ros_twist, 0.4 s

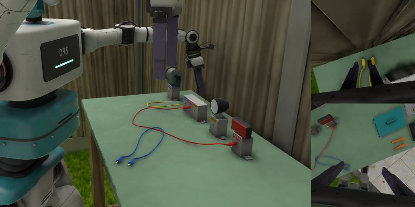R 438 -54 1181, 0 0 -100, 0 -100 0, 128. L 460 711 907, 23 9 -97, 35 -94 0, 31. Base. Camera 582 -801 1350, -21 92 -32, 97 22 1

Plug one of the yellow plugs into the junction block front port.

right_twist: {linear: {x: 0.000, y: 0.000, z: 0.000}, angular: {x: 0.00, y: 0.00, z: 0.00}}
right_gripper: {position: 0.128}
left_twist: {linear: {x: 0.002, y: 0.001, z: -0.032}, angular: {x: 0.00, y: 0.00, z: 0.00}}
left_gripper: {position: 0.031}
cmd_vel: {linear: {x: 0.000, y: 0.000}, angular: {z: 0.000}}
